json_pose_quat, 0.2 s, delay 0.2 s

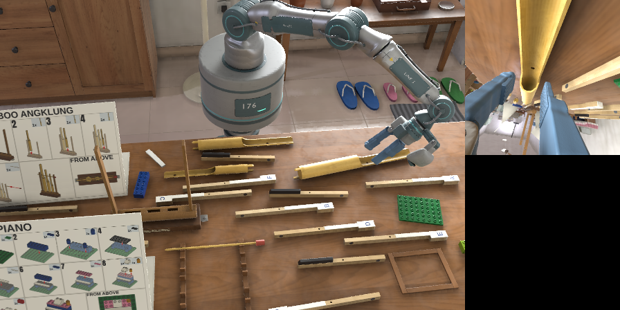R 618 276 790, -1 -71 -71, 100 -2 1, 49. Base. Camera 1542 -446 1959, -66 17 -73, 26 96 -1
{"arm": {"position": [0.618, 0.276, 0.790], "rotation": [0.270, 0.663, 0.644, -0.270], "gripper": 0.049}, "base": [0.000, 0.000, 0.000]}

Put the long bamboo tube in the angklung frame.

{"arm": {"position": [0.611, 0.275, 0.773], "rotation": [0.275, 0.661, 0.645, -0.266], "gripper": 0.045}}
